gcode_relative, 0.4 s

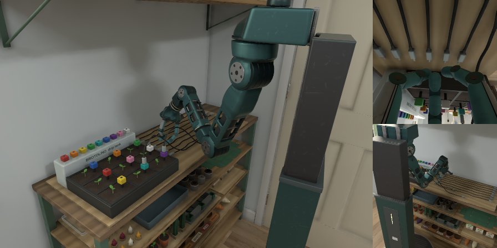R 470 -124 924, 12 45 -89, -81 56 17, 18, tips 0 -16 152, 19 11 153, 11 -6 132. Base. Camera -101 779 1476, 41 -82 -41, -89 -46 3

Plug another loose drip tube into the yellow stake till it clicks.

G91 G1 X-48.3 Y3.3 Z-21.0 A6.5 B2.5 C-0.2 S17.2
